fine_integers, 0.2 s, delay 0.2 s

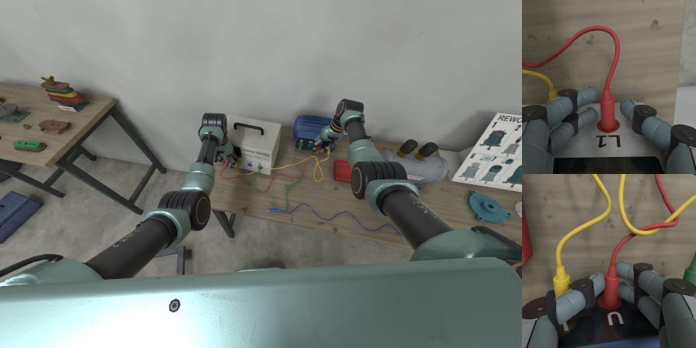R 657 -308 69, 6 16 -98, 17 97 17, 6, tips 0 -10 144, 12 12 146, -12 13 147. L 614 124 57, 2 -1 -100, 40 92 0, 21, tips 0 19 145, 12 -18 146, -12 -19 146. Base. Camera 124 -5 721, 54 -3 -84, -5 -100 0
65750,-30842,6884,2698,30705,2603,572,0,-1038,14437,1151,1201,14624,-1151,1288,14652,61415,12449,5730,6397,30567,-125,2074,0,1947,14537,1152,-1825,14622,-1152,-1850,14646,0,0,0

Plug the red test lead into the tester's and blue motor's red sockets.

65544,-30792,6902,2690,30713,2626,0,0,1021,13344,1152,-358,13953,-1151,-537,13845,61364,12395,5696,6398,30576,-137,2113,0,1963,14496,1152,-1843,14667,-1152,-1844,14653,0,0,0
